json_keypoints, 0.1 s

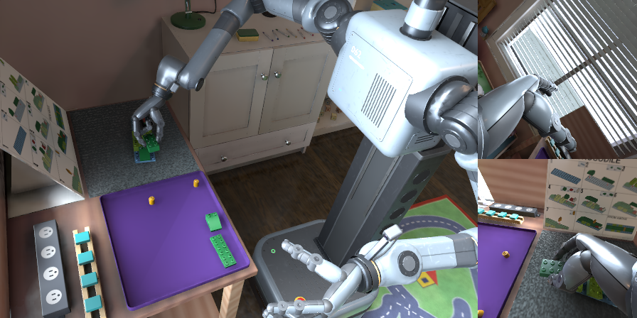R 582 -303 85, -5 49 -87, 98 -14 -14, 13, tips 17 27 123, 25 67 124, 6 45 63, -14 43 56. L 498 320 296, 78 -62 2, -62 -78 8, 96, tips 17 13 122, 29 -106 123, 6 -107 125, -18 -107 121. Base. Camera 731 543 849, -34 -63 -70, -92 38 10
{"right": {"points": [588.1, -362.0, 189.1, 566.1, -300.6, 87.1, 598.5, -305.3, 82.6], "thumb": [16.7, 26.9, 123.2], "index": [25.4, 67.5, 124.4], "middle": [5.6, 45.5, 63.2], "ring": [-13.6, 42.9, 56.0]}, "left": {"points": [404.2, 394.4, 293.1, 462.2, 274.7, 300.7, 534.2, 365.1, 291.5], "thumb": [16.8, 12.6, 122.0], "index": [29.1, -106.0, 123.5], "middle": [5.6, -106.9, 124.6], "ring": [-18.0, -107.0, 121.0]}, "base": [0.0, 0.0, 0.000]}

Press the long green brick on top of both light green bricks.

{"right": {"points": [588.3, -411.8, 183.9, 577.7, -350.0, 81.1, 596.9, -354.7, 78.3], "thumb": [23.4, 56.5, 112.8], "index": [22.4, 38.5, 112.4], "middle": [5.6, 45.5, 63.1], "ring": [-13.5, 42.9, 56.0]}, "left": {"points": [404.1, 394.6, 293.0, 462.1, 274.8, 300.6, 534.1, 365.3, 291.4]}}
